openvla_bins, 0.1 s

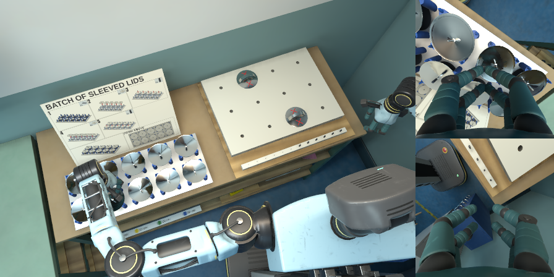R 575 -53 1146, 0 36 93, 26 -90 35, 25, tips 18 -21 131, 19 21 131, -19 21 131, -19 -21 131. L -337 178 1149, 2 35 93, -64 72 -26, 0, tips 19 7 131, 19 -9 131, -19 -5 130, -19 6 130. Base. Camera 2057, 0 -36 -93

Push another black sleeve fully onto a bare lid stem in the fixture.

128 128 128 128 128 128 58 128 128 128 128 128 128 128 128 128 128 128 128 109 136 125 128 128 128 0 128 128 128 128 128 128 128 128 128 128 128 128 128 128 128
